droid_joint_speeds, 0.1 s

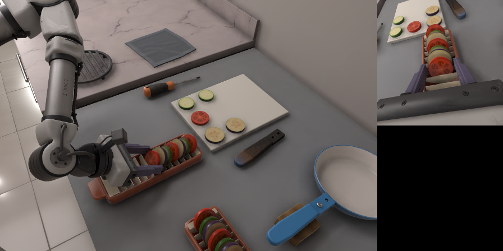R joints 8 104 108 133 139 97 -124, 527 -396 45, 77 -30 -56, -37 -93 0, 56. Torso joints 634. Base. Camera 258 -687 593, 55 38 -74, 60 -80 3

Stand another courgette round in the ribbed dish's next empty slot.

[-0.08, 0.03, -0.24, 0.07, -0.27, -0.02, 0.09, 0.49, 0.000, 0.000, 0.000, 0.00]
